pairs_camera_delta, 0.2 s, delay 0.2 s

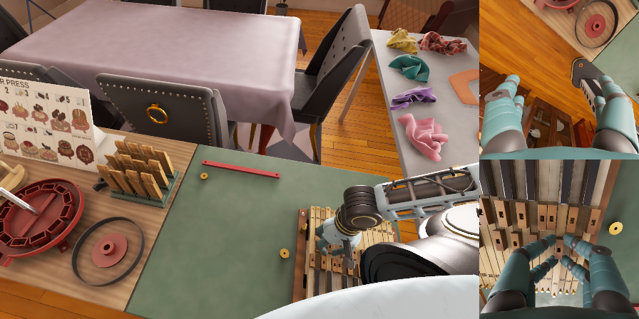R 249 236 650, 0 63 77, -99 -9 8, 7, tips 19 -10 131, 19 13 132, -19 9 130, -19 -9 130. L -489 203 294, 0 61 79, 91 -33 25, 112, tips 19 66 131, 19 -66 131, -19 -66 131, -19 66 131. Base. Camera 729, 0 -61 -79

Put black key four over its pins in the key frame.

R: position x=+0 y=+5 z=+7 grip=-7 thumb thumb_x=+0 thumb_y=+6 thumb_z=-2 index index_x=+0 index_y=-11 index_z=-4 middle middle_x=+0 middle_y=-2 middle_z=+0 ring ring_x=+0 ring_y=+2 ring_z=-1 | L: position x=+0 y=+0 z=+0 | base forward=+0 left=+0 turn_left=+0.0
